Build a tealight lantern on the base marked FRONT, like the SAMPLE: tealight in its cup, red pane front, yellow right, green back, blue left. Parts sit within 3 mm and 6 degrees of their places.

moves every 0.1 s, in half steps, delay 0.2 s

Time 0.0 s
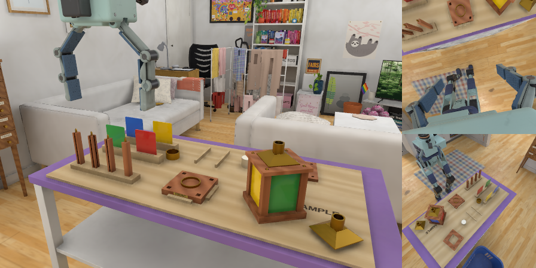C520 R464528361500600500591499459138e399425313

hold
B502498500
B508494500
B515488500
B522482499
B529476499
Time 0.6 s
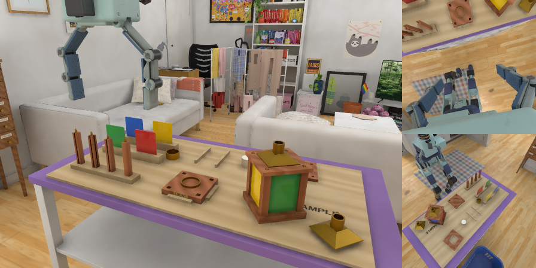C520 R467528362501600500591499459138e400425314

B535472499
B539469499
B542467499
B543465499
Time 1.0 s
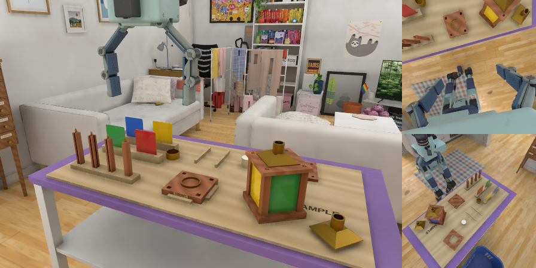C520 R482528369501600500591499458138e414425321

B543464498
B542466498
B540468499
B536471499
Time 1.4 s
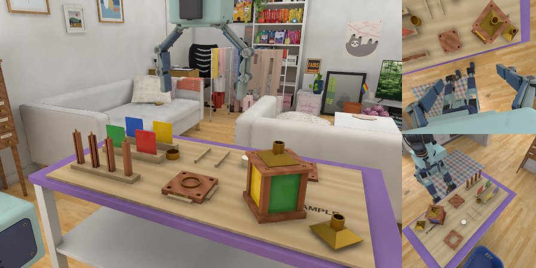C520 R502528379500600500591499458138e435425332

B531475499
B525480499
B518485500
B511491500
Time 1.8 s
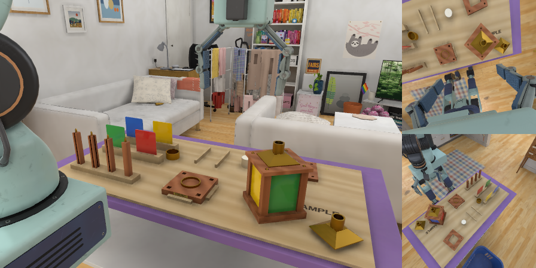C520 R522528388500600500591500458138e454425341

hold
hold
R494502504 B500500500
R477522533
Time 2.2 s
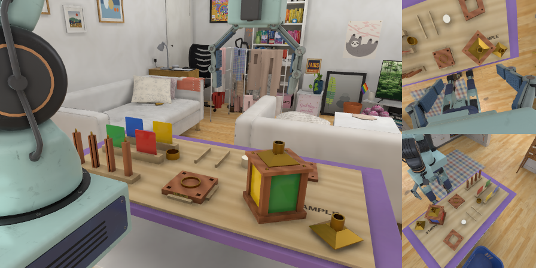C520 R527528391500600500591500458138e460425344

R458542563500500500460
R446552578500500500460
R446550578500500500460
R446550576500500500460
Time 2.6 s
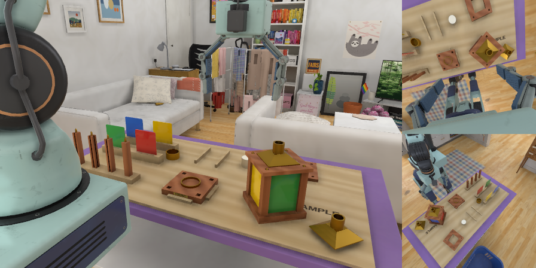C520 R521534400500600500590499457135e461425347

R446550576500500500460
R446550576502498500466
R446550576
R446550576
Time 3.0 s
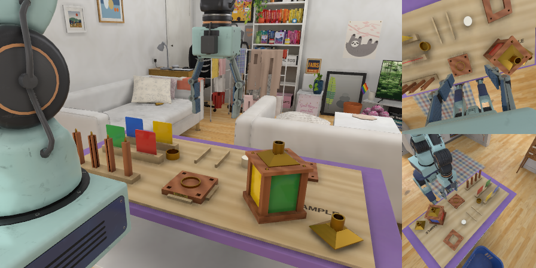C520 R509546417501600499591499458082e464428357

R446552578
R446552578
R448550576
R448550576
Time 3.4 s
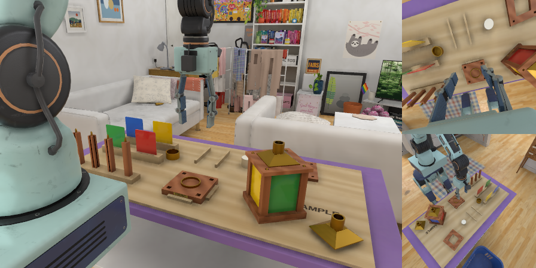C520 R497557434501600499591499458070e465434370

R448550576
R450556572
R452564569
R462564555
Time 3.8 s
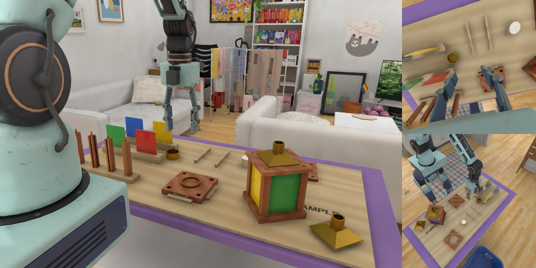C520 R486568452501600499591499458070e464443384

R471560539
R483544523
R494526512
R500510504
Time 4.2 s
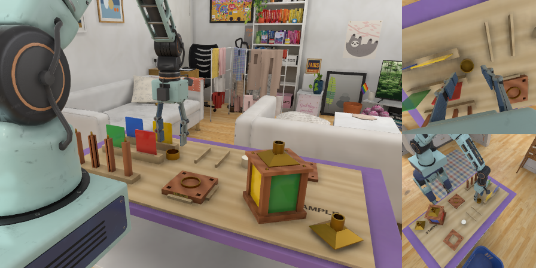C520 R478582462501600499591499458070e462454397

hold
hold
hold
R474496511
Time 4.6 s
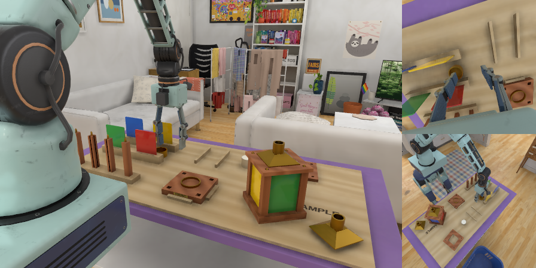C520 R478584463501600500591499458070e462457399

R451494523
R457498521
R480502509
R496502502
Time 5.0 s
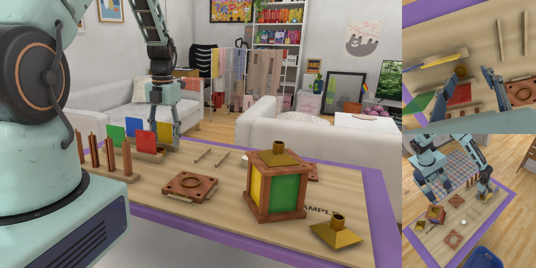C520 R471583467501600500591500458070e459457400

hold
hold
R488500504
R478502507
R480502507
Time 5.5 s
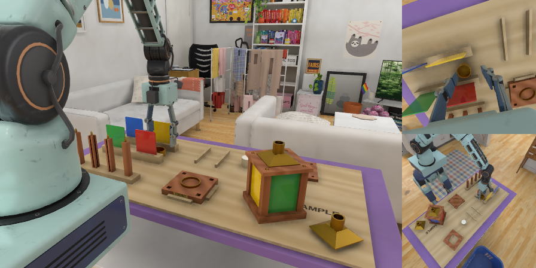C520 R470584467501600500591499458070e458458401

R490504504
R496518502
R498534502
R500536500
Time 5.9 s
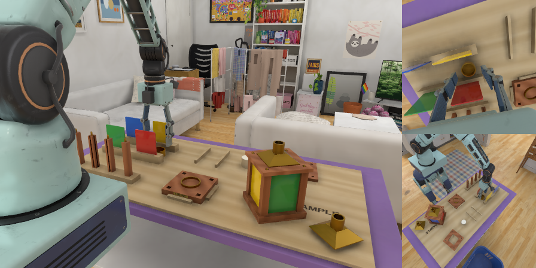C520 R467584469501600500591499458070e456458402

R500526500
R500516500
R500508502
hold
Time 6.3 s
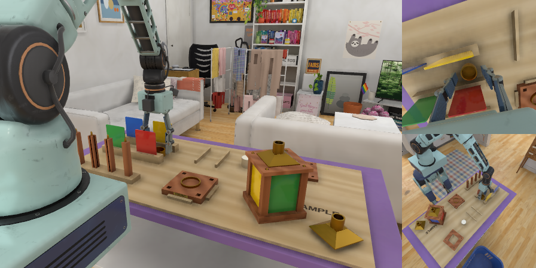C520 R466591469501600500591499458070e456462404

hold
R500500498500500500460
R500500500500500500460
R502500500500500500460
R500500500500500500460
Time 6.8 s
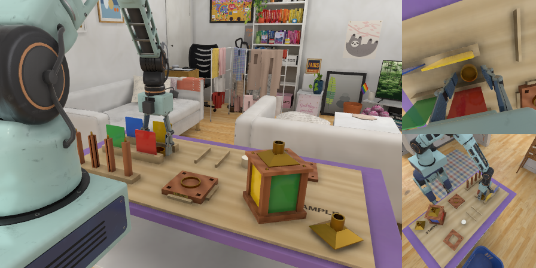C520 R466592469501600500591500458070e456463405

R500500500500500500460
R500500500500500500490
R500494500500500500490
R502462494500500500490
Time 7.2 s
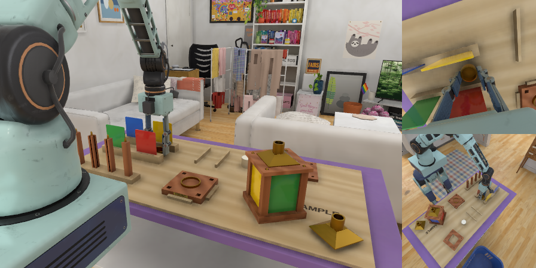C520 R467592469501600500591500458045e456463405

R506426490
R508402484
R511398480
R515408472
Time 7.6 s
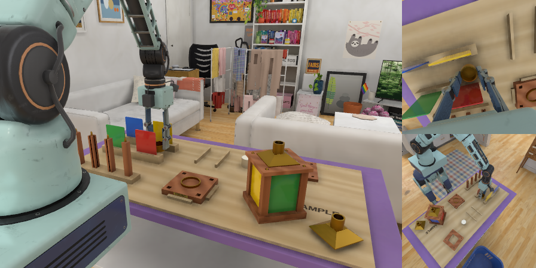C520 R467584468501600501591500458045e456457401

R521426461
R532464443
R542498427
R547526417
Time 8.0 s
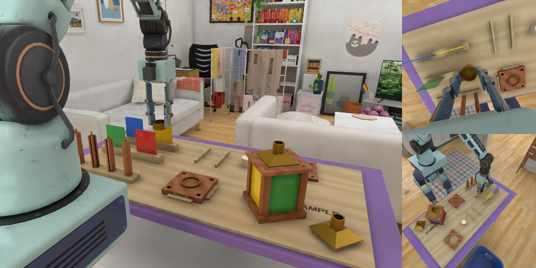C520 R470564461501600501591500458045e456445389

R547538415
R549544413
R549542413
R549542413
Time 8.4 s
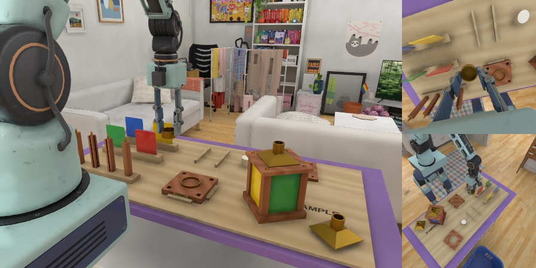C520 R480568444500600501591500458045e460439381

R547544415
R542542425
R536538439
R521526463
